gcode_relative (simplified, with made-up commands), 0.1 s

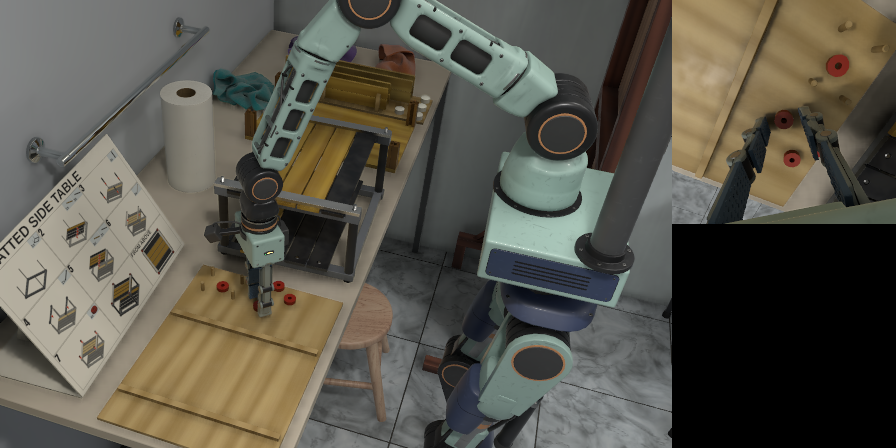R 482 137 38, 0 0 -100, 65 -76 0, 41. Camera 135 1094 1049, 17 -76 -63, -96 -27 7

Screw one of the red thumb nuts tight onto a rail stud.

G91 G1 X-0.2 Y0.0 Z-1.0
